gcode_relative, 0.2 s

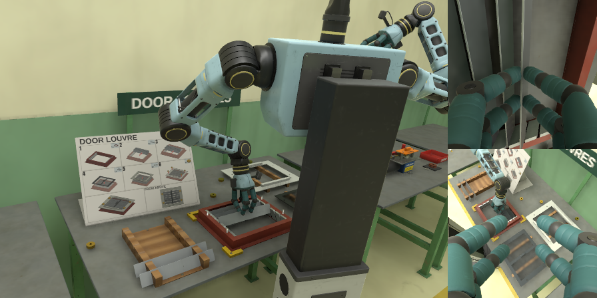R 326 -309 616, 20 73 -65, 96 -27 -1, 30, tips 19 -23 131, 19 23 131, -19 23 131, -19 -23 131. L 254 94 50, -34 -11 -93, -88 -32 36, 0, tips 18 8 131, 19 -7 131, -19 -7 131, -19 7 131. Base. Camera -759 504 685, 90 -27 -35, -26 -96 9

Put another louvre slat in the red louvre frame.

T1 G91 G1 X0.1 Y-0.3 Z-0.1 A0.0 B0.0 C0.0 S30.2
T2 G91 G1 X-3.6 Y-0.6 Z-3.9 A2.5 B-7.3 C-0.2 S0.0
